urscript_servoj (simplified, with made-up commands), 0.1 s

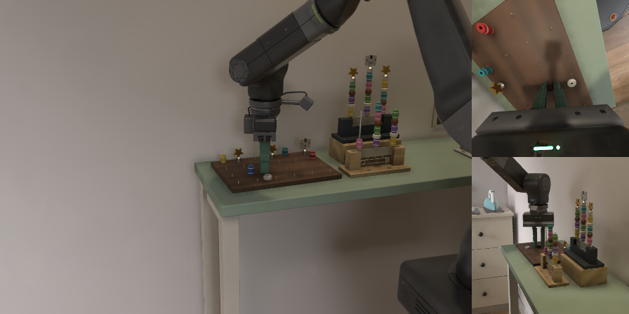R joints -43 39 86 0 55 -31, 473 292 866, 0 0 -100, -96 28 0, 14. Torso joints 387. Camera -578 574 1262, 93 -19 -33, -21 -98 -1
servoj([-0.7449, 0.6749, 1.4948, -0.0030, 0.9672, -0.5398])
rq_move(223)
set_torso([0.387])

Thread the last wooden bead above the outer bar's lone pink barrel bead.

servoj([-0.7426, 0.6537, 1.4871, -0.0029, 0.9967, -0.5379])
rq_move(232)
